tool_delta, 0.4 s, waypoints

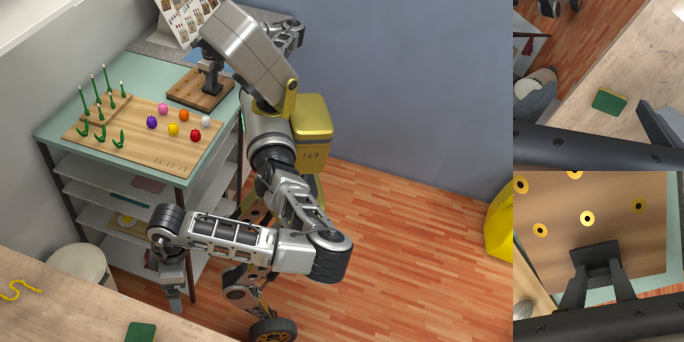R -120 992 1346, 0 100 0, 45 0 89, 31. L -129 847 446, 0 100 0, 11 0 -99, 110. Base. Camera 1056, 4 74 67, 100 -5 0

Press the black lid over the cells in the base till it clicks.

R500500500500500500511 L500500500 B500500500
